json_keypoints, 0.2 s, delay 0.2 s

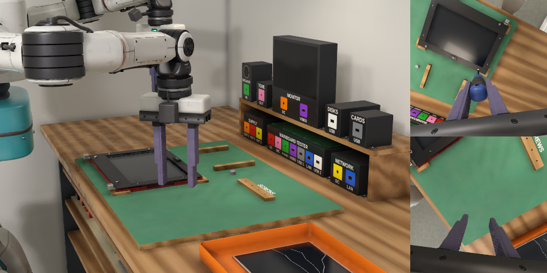R 395 -332 99, 0 0 -100, 82 -57 0, 50. L 477 134 195, 0 0 -100, -62 78 0, 31. Base. Camera 112 -1463 489, 28 93 -25, 96 -29 -2
{"right": {"points": [394.4, -331.9, 218.7, 366.0, -312.3, 98.6, 423.4, -351.9, 98.8]}, "left": {"points": [477.4, 133.4, 315.0, 461.6, 154.0, 195.1, 493.3, 114.0, 194.9]}, "base": [0.0, 0.0, 0.000]}

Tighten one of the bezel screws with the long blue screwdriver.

{"right": {"points": [394.3, -331.8, 218.3, 365.9, -312.2, 98.2, 423.3, -351.8, 98.4]}, "left": {"points": [476.1, 134.9, 314.5, 465.7, 134.2, 194.5, 486.0, 134.7, 194.5]}, "base": [0.1, 0.0, 0.000]}
